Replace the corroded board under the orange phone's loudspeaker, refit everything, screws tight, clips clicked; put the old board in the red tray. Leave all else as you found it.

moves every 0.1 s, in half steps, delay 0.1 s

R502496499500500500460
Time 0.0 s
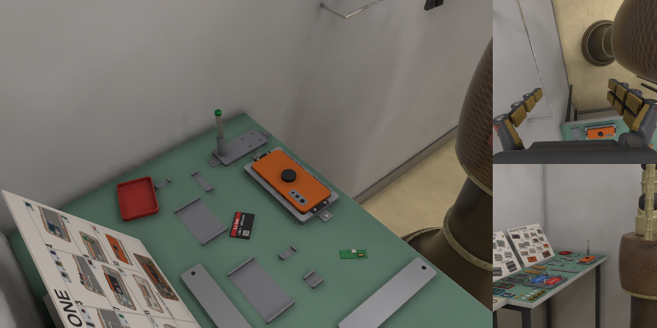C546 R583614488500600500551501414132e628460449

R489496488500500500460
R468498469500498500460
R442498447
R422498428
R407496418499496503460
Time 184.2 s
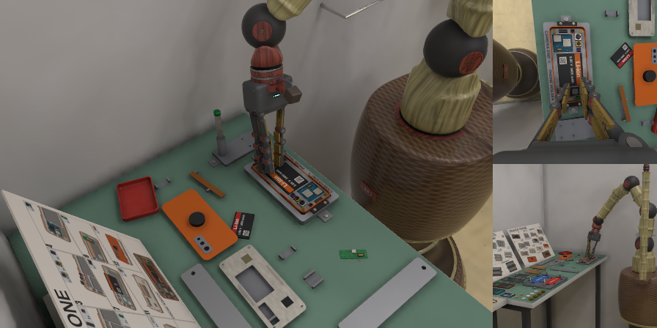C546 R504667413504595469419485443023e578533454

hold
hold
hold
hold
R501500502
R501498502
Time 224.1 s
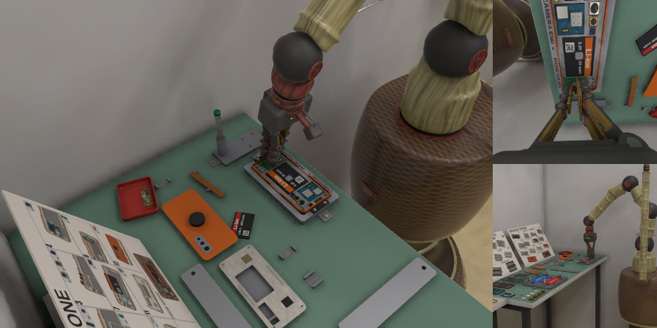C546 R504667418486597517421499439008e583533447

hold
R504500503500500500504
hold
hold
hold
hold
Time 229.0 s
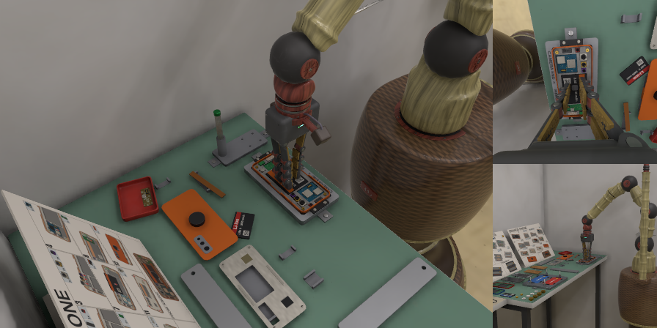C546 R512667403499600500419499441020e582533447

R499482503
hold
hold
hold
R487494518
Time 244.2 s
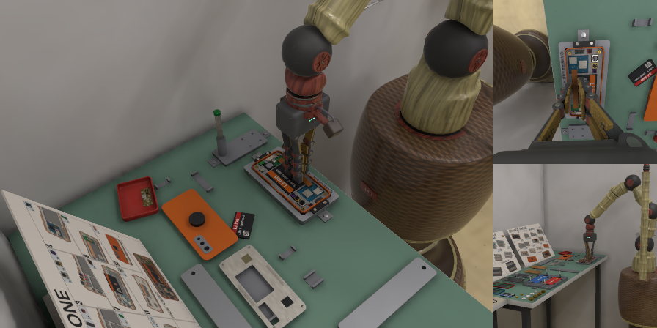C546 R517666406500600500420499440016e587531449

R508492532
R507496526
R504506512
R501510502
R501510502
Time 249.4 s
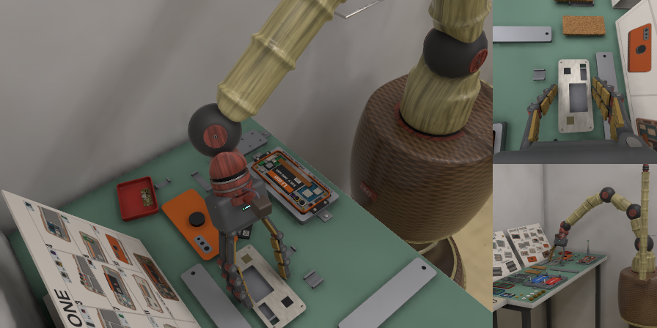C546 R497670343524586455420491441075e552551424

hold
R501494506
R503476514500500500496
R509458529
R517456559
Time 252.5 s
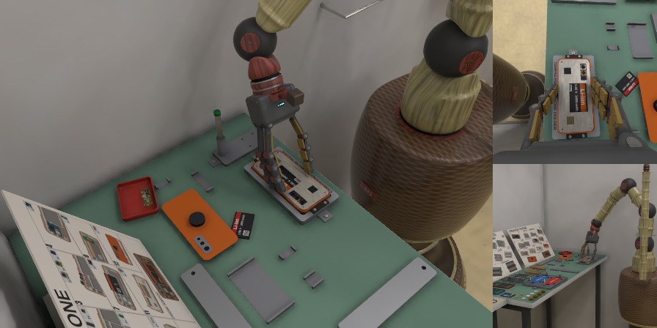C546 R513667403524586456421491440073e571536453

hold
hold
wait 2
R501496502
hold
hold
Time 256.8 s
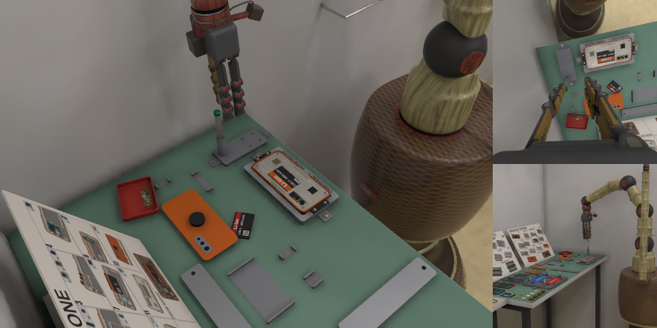C546 R480634423505600501551498414044e572532451

R488502511498486505500
hold
R501498502
R501498502501500502500
hold
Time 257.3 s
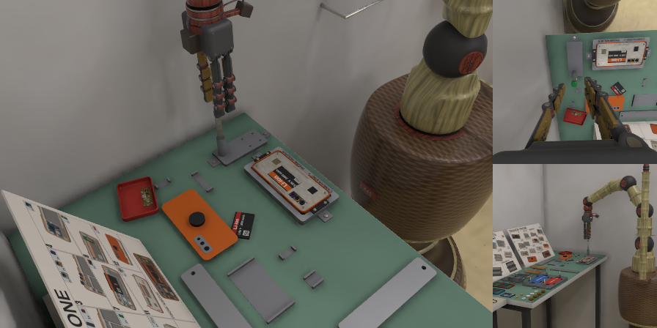C546 R476635426500600500561500420044e572532452

R503496501
hold
hold
hold
R501526502499500498484
R501554502
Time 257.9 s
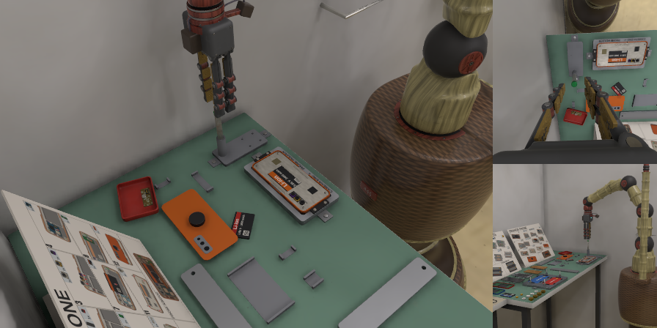C546 R476635426500600500561500420043e572532452

R501574502
R500574500499500498500
R504566500
R503548501
R503524501
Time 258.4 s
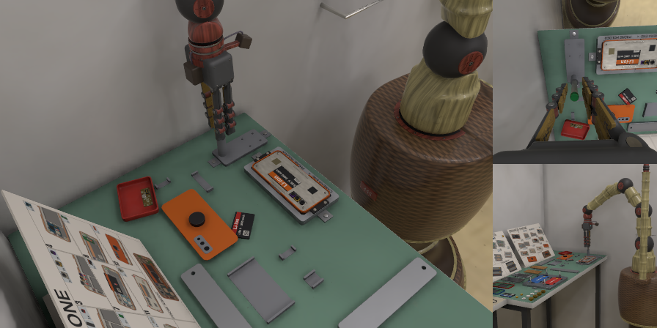C546 R476653426502600499560498420028e565536451

hold
hold
hold
R503496501500500500472
hold
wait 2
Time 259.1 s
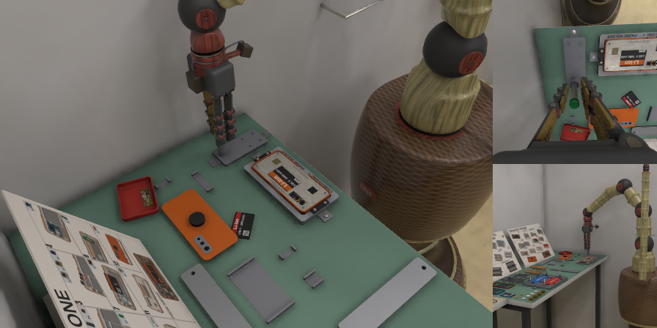C546 R476656426502600499561498420028e564537450

hold
hold
hold
hold
hold
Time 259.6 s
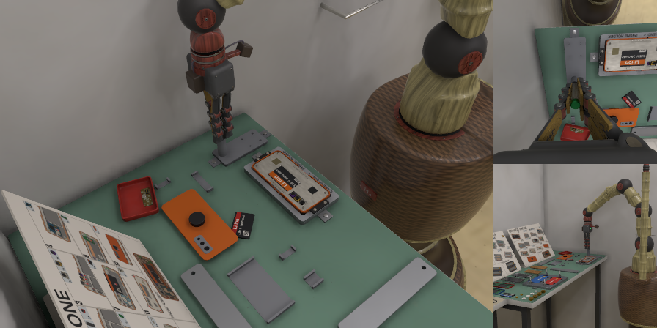C546 R476656426502600499561499420011e564537450

hold
R503494501
R503478501
R502458499501500502500
R504444498
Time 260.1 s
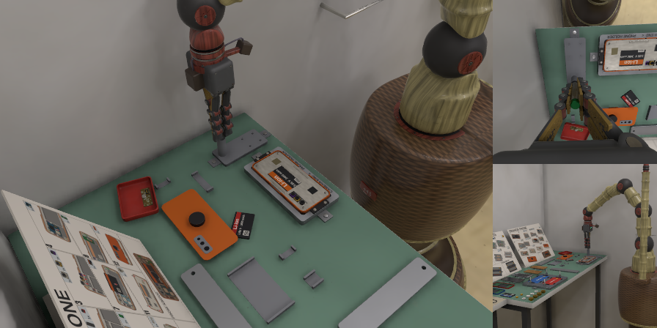C546 R476654426502600499561499420010e564537451

R504442500501500502500
R503450501
R498462501
R500478500500500500500
hold
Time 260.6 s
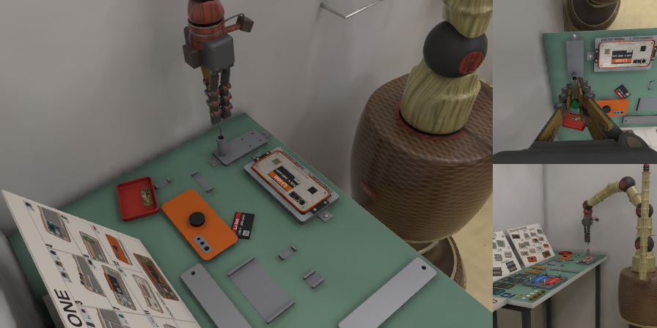C546 R476642426500600500561500420010e569534452

hold
hold
hold
R516496492498452501500
R531498481498402501500
R540498477501382502500
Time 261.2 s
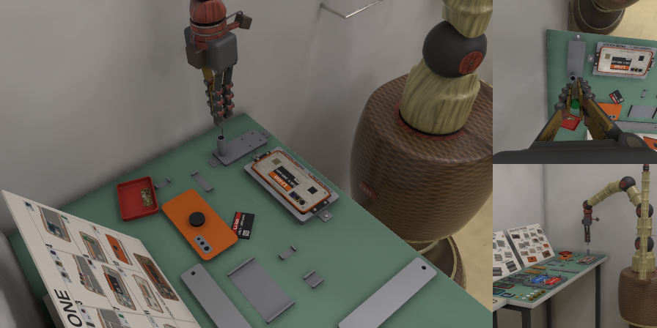C546 R478642425500600500578500437010e571533452

R540498477500382500500
R538500478500382500500
R536504479500382500500
R536504479500382500500
R536506479499382498500
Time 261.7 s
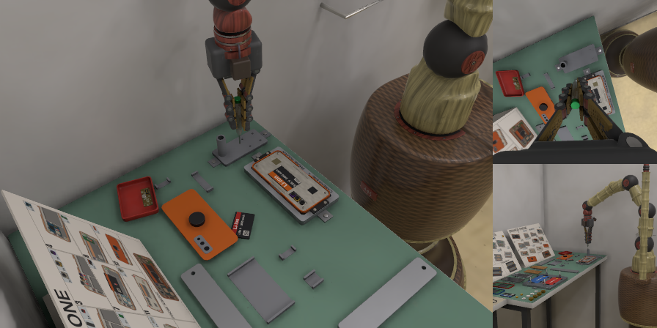C546 R488643418499600501591501541010e578531451

R534512480499382498500
R532518483499382498500
R525526487498382501500
R518528491498390501500
R512518496500430500500
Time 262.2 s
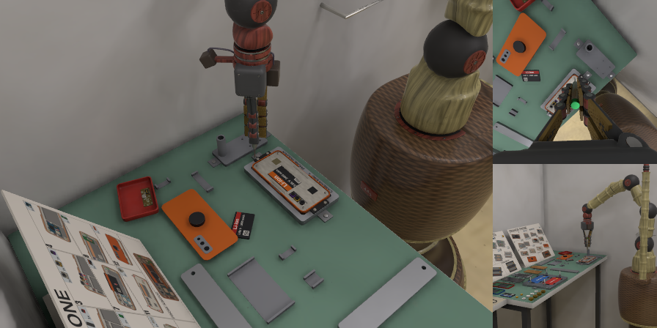C546 R496648413499600500506500600010e581531451

hold
R502498504
hold
hold
R501496502500498500500
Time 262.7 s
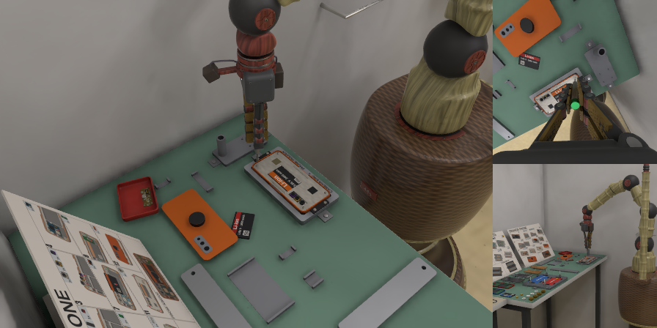C546 R496650413499600500485500599010e581531450

hold
hold
R501506502
R501514502
R501516502
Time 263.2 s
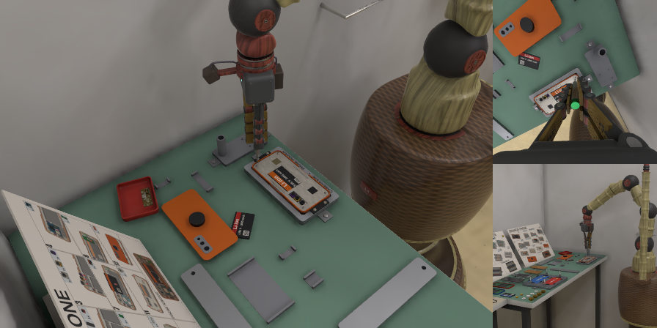C546 R496651413499600500485500599010e581531450

R501512502
R501506502
hold
hold
R502506504
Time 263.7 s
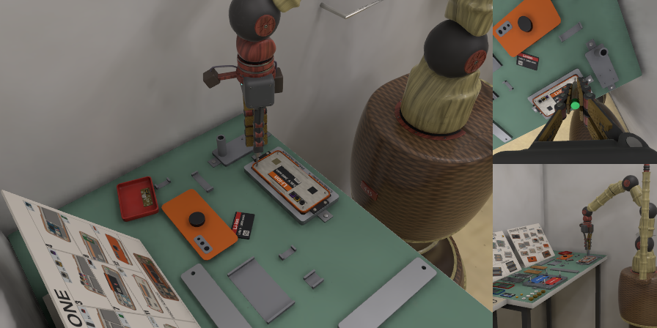C546 R496653413499600500485500599010e580532450

R504504503498508501500
R504504503498550501500
R503504501500594500500
R500504500499616498500
R501504502499620498500
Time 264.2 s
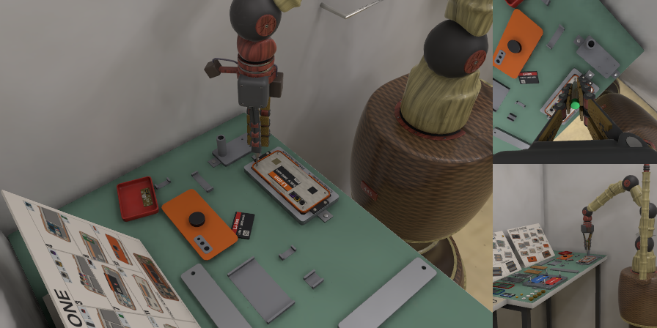C546 R496653413498600500530500595010e580532450

R501504502499620498500
R501504502500620500500
R501504502499620498500
R501504502499622498500
R501504502499622498500
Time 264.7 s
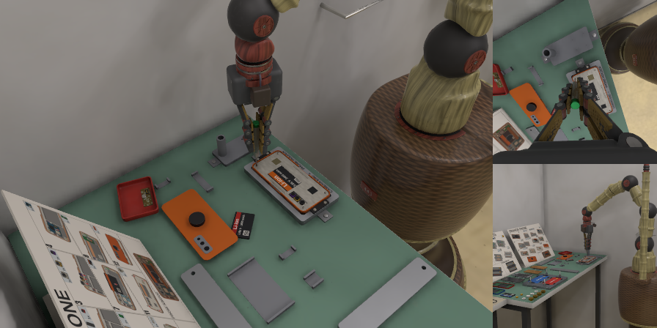C546 R495653413499600500599501516010e579532450

R502504504499620498500
R502504504499620498500
R502504504499620498500
R502504504499620498500
R503504505499622498500
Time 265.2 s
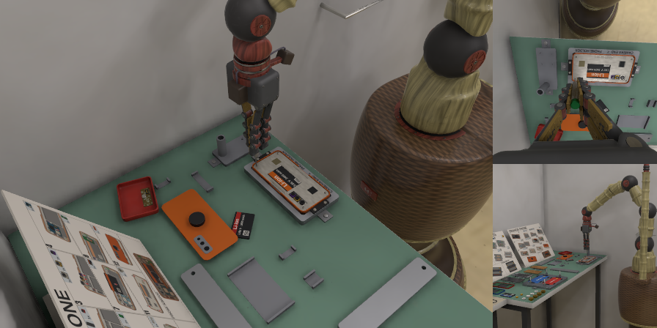C546 R495653413499600500559501419010e579532449

R505504504500622500500
R505504504500620500500
R505504504500620500500
R504504503499620498500
R505504502499620498500
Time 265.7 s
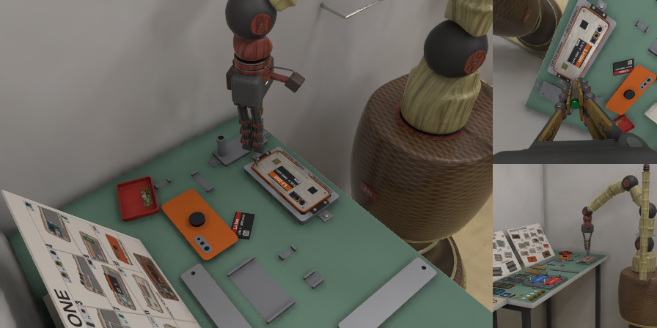C546 R495653414499600500453499412010e579532450

R505504502500620500500
R505504502498622501500
R505504502498622501500
R505504502500620500500
R504504500500620500500
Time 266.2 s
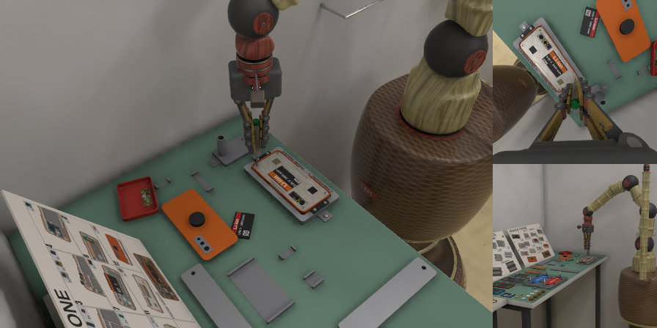C546 R496653414499600499400499502010e580532450

R504504500500620500500
R504504500500612500500
R503504501499572498500
R503504501499528498500
hold
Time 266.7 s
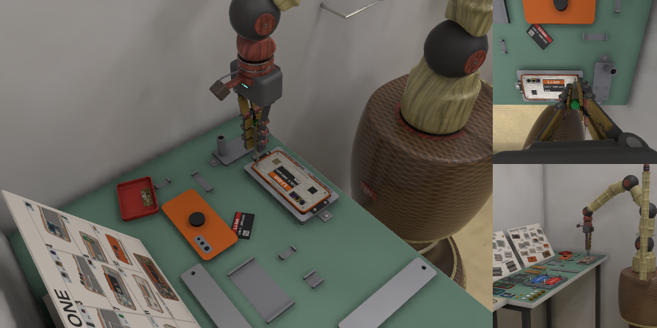C546 R496653413499600499437500578010e580532450

hold
hold
R501496502
R501488502500492500500
R499488503500452500500
R500490504500408500500
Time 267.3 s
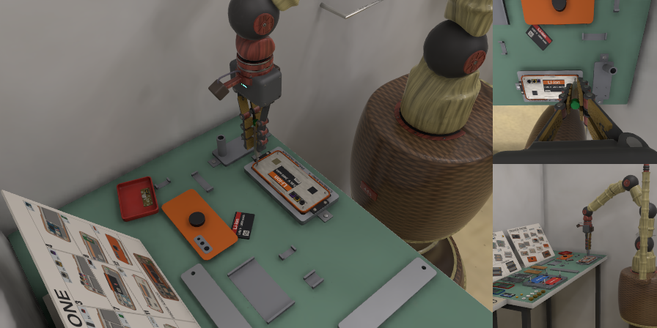C546 R496652413499600500436500577010e580532450

R500496504500388500500
R499496503500386500500
R499496503500384500500
R498496501500384500500
R498498501500384500500
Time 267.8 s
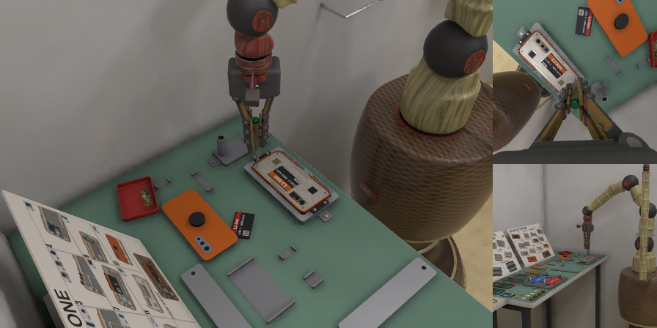C546 R496651414499600500400499490010e580531450

R498498501500384500500
R498498501499384498500
R500496500499384498500
R500496500500382500500
R500496500498382501500
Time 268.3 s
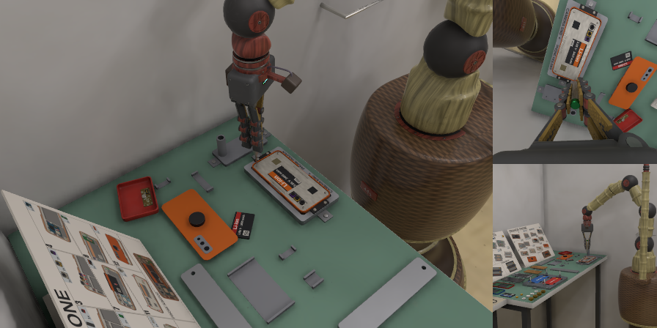C546 R495652413500600500461500408010e579532450

R502498499498384501500
R502498499500384500500
R502498499500384500500
R502496499500384500500
R503496501500382500500
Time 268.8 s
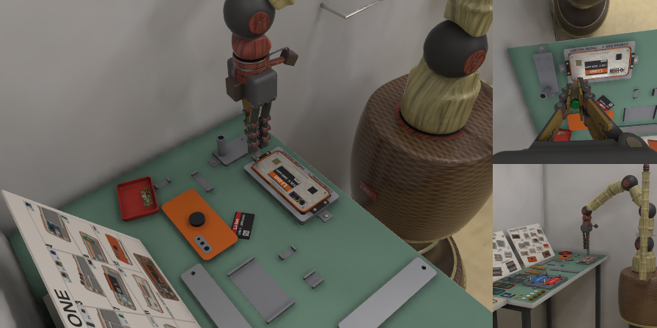C546 R495652413500600500563500423010e579532450

R503496501500382500500
R503498501500384500500
R504498500498384501500
R505496502498384501500
R505496504500392500500
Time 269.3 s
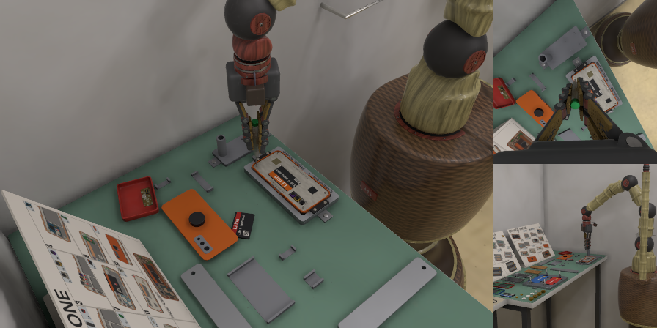C546 R495652412500600500598500520010e579532450

R504504503500432500500
R501512502500482500500
R501508502500544500500
R499502503500592500500
R499502503500614500500
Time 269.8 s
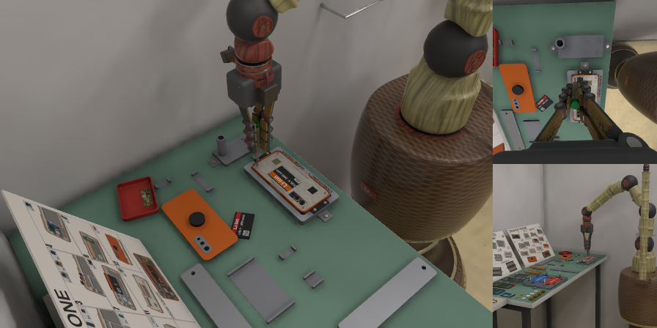C546 R496653412500600500583500555010e579532449

R499502503500618500500
R500502504500618500500
R500502504500618500500
R500502504500618500500
R501502506500618500500
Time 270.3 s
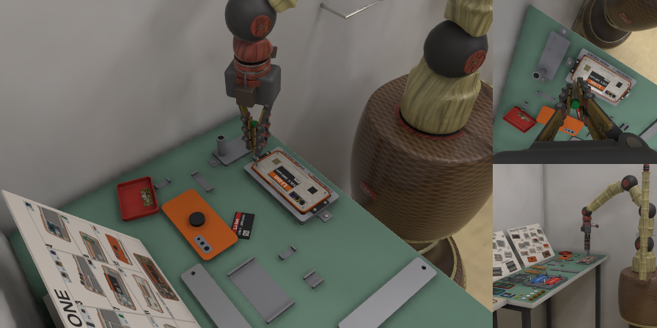C546 R495653413499600500589500454010e579532449

R501502506500618500500
R503502505500620500500
R503502505501620497500
R505502504499618498500
R505502504499618498500
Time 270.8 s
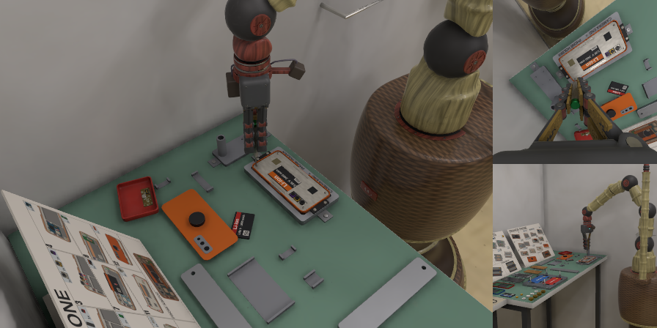C546 R495653413499600500501500400010e578532450

R506502503500618500500
R506502503500618500500
R506502503499618498500
R505502502499620498500
R505502502499620498500
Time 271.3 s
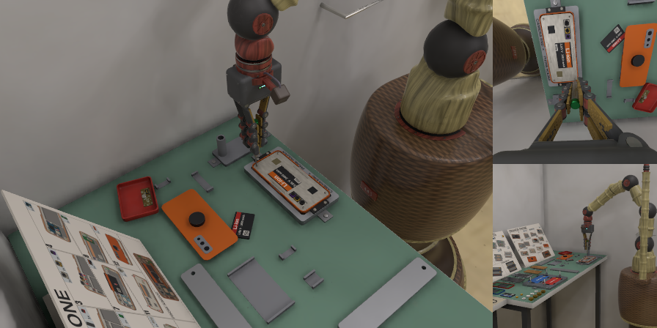C546 R495653414499600499412498452010e579531450

R506502499499618498500
R506502499499618498500
R504502500500618500500
R504502500500610500500
R504502500500570500500
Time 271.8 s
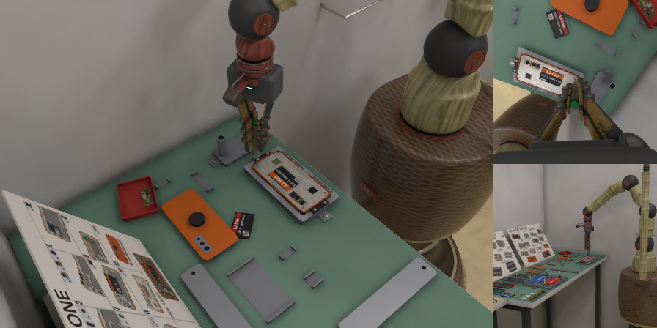C546 R496653414499600500417499555010e580531450

R503502501499528498500
hold
hold
R503494501
R503488501500492500500
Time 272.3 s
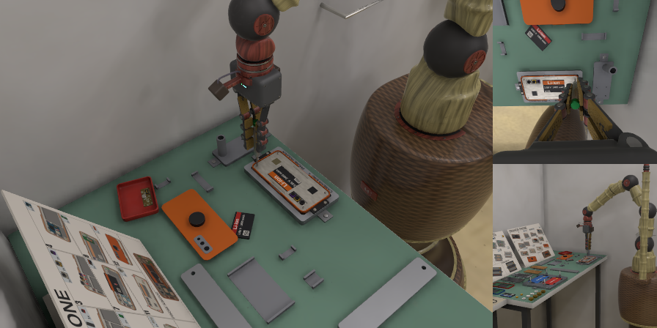C546 R496653413499600500438500578010e580531450

R501488502500452500500
R500492504500410500500
R498496505500388500500
R497496504500384500500
R499498503500384500500
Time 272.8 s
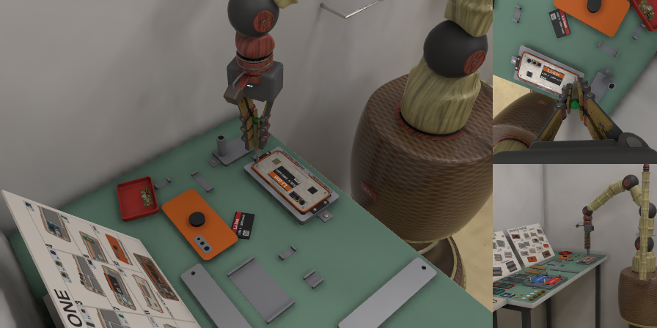C546 R496652414499600500406499533010e580531450

R498498501500384500500
R498496501498384501500
R498496501500384500500
R499496503500382500500
R500498500500382500500
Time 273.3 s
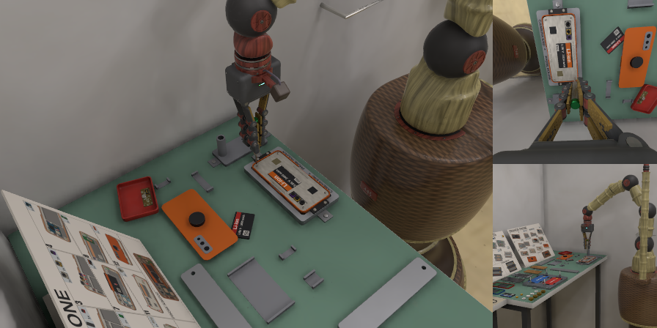C546 R495652414499600500426499433010e580531450

R500496500500384500500
R500496500500384500500
R500496500500384500500
R502498499500384500500
R502498499500384500500
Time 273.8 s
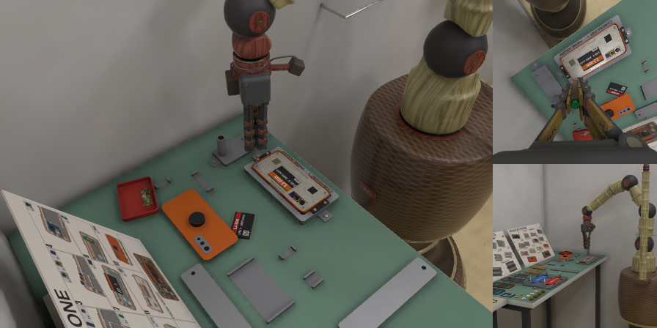C546 R495652413500600500525500403010e579531450

R502498499500382500500
R502496499500382500500
R504496500500384500500e499508498
R504496500500384500500
R505498502500384500500
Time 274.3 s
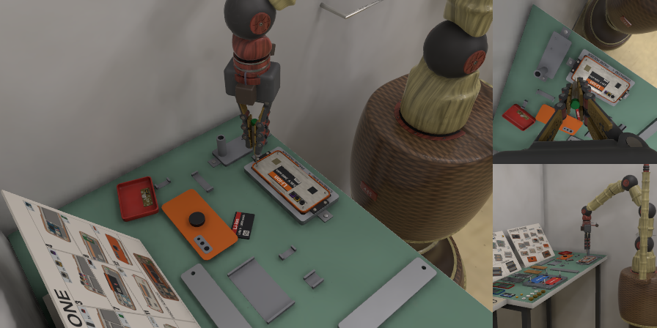C546 R495652413500600500597500477010e579532450

R504496503500384500500
R504498503500392500500
R501504502498432501500
R502510504498482501500
R501508502500544500500
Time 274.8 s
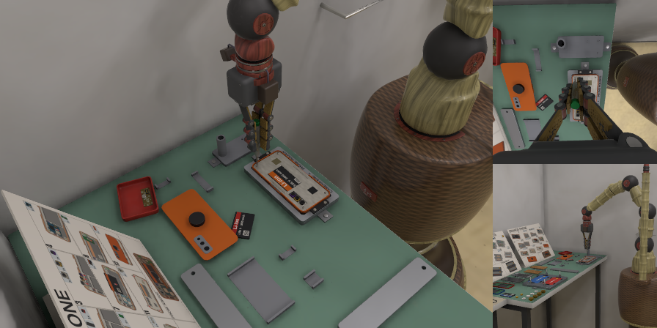C546 R496652412499600500576501565010e580532450

R501502502500592500500
R499502503499612498500
R499502503499616498500
R499502503499618498500
R501502502500620500500
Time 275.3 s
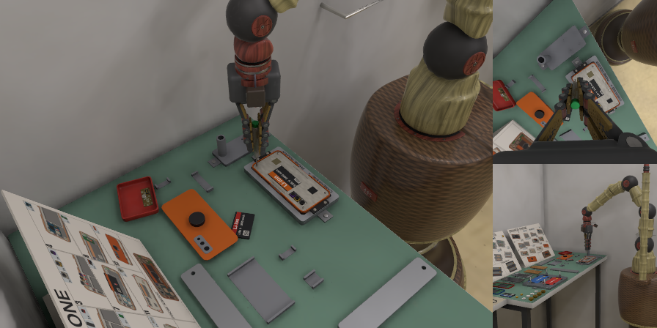C546 R495653413499600500600500496010e579532450

R502502504500620500500
R502502504500618500500
R502502504499618498500
R503502505499618498500
R503502505500618500500
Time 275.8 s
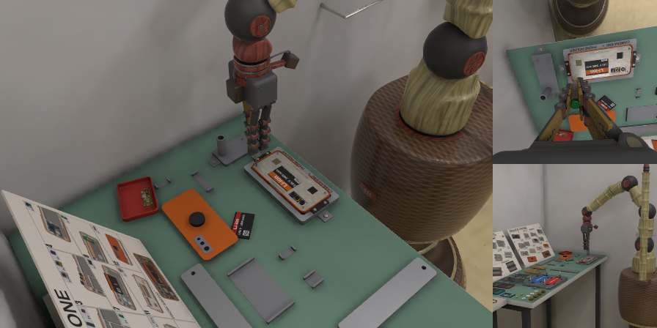C546 R495653413500600500543500410010e579532450

R505502504500618500500
R505502504500618500500
R505502504500618500500
R505502504499618498500
R505502502499618498500
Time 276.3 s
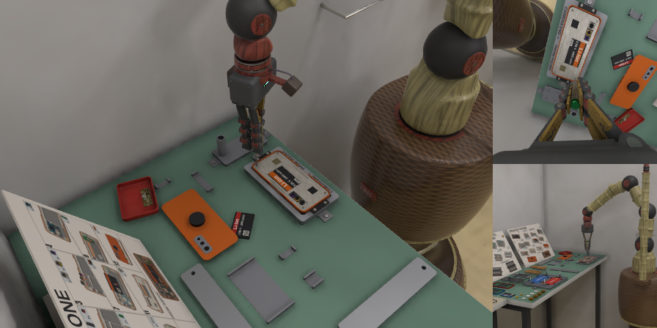C546 R495653414499600499441499420010e579532450

R505502502500618500500
R505502502500618500500
R505502502499620498500
R504502500499620498500
R504502500500618500500
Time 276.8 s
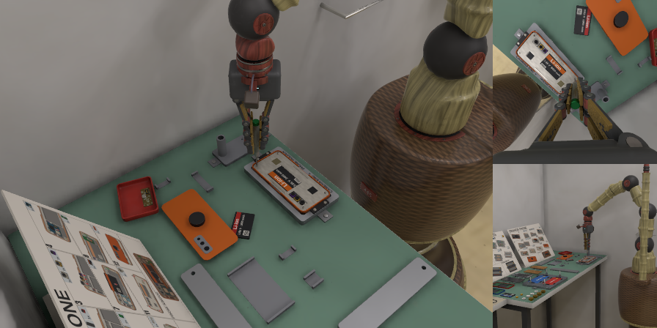C546 R496653414499600499401499515010e580532450

R504502500500610500500
R504502500499570498500
R503502501499526498500
hold
R503502501500502500500
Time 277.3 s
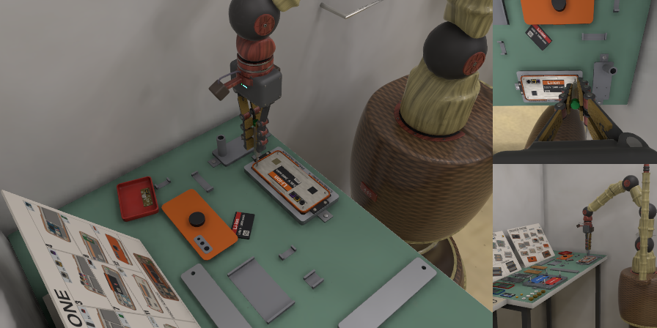C546 R496653413499600499437500578010e580532450

hold
hold
R503494501
R501488502500492500500
R501488502500452500500
